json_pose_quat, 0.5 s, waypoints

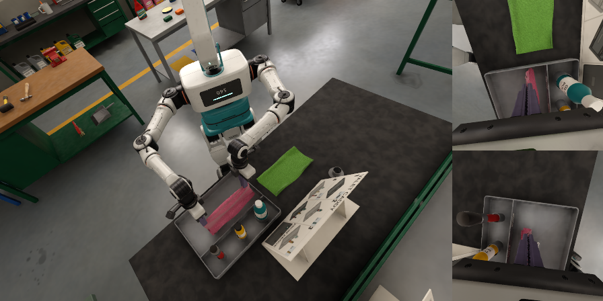R 633 -278 117, 16 -1 -99, -90 -42 -14, 2. L 530 -54 117, 5 -7 -100, 91 42 2, 2. Base. Camera 1015 -77 1044, -61 0 -80, 28 94 -21
{"right": {"position": [0.633, -0.278, 0.117], "rotation": [0.039, -0.841, 0.536, -0.068], "gripper": 0.002}, "left": {"position": [0.530, -0.054, 0.117], "rotation": [0.042, 0.540, 0.841, -0.017], "gripper": 0.002}, "base": [0.000, 0.000, 0.000]}

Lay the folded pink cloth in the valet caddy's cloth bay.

{"right": {"position": [0.586, -0.299, 0.053], "rotation": [0.015, -0.842, 0.537, -0.051], "gripper": 0.000}, "left": {"position": [0.482, -0.075, 0.054], "rotation": [0.038, 0.540, 0.841, -0.022], "gripper": 0.000}}
